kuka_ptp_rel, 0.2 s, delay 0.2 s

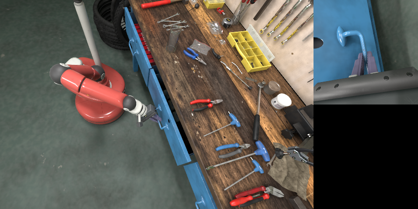R joints -91 -38 -92 109 -35 22 -117, 616 -144 60, 76 19 -62, -47 -49 -73, 10. Torso joints 129. Camera 651 -479 930, -9 44 -90, 90 42 12

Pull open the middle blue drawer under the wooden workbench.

PTP_REL {A1 6.55, A2 -4.42, A3 3.75, A4 1.02, A5 -0.33, A6 3.74, A7 -4.08}
GRIP(0.1)
